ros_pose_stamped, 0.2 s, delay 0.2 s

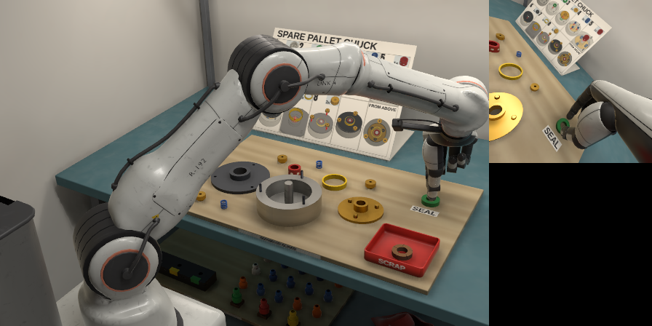R 718 -306 55, -1 1 -100, 94 35 -1, 7, tips 21 46 177, 22 88 178, 9 62 106, -14 57 94, -31 56 85. Base. Camera -450 -595 776, 72 49 -49, 53 -85 -6
pose: {position: {x: 0.7181, y: -0.3060, z: 0.0552}, orientation: {x: -0.572, y: -0.820, z: 0.000, w: 0.006}}
gripper: {position: 0.0074}
thumb: {thumb_x: 0.0212, thumb_y: 0.0459, thumb_z: 0.1767}
index: {index_x: 0.0220, index_y: 0.0877, index_z: 0.1782}
middle: {middle_x: 0.0090, middle_y: 0.0615, middle_z: 0.1055}
ring: {ring_x: -0.0139, ring_y: 0.0572, ring_z: 0.0942}
little: {little_x: -0.0306, little_y: 0.0556, little_z: 0.0846}
base: {forward: 0.0000, left: 0.0000, turn_left: 0.000}

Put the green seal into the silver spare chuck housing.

pose: {position: {x: 0.7182, y: -0.3064, z: 0.0478}, orientation: {x: -0.572, y: -0.820, z: -0.001, w: 0.001}}
gripper: {position: 0.0076}
thumb: {thumb_x: 0.0212, thumb_y: 0.0457, thumb_z: 0.1768}
index: {index_x: 0.0218, index_y: 0.0878, index_z: 0.1782}
middle: {middle_x: 0.0089, middle_y: 0.0616, middle_z: 0.1057}
ring: {ring_x: -0.0140, ring_y: 0.0578, ring_z: 0.0935}
little: {little_x: -0.0305, little_y: 0.0559, little_z: 0.0841}
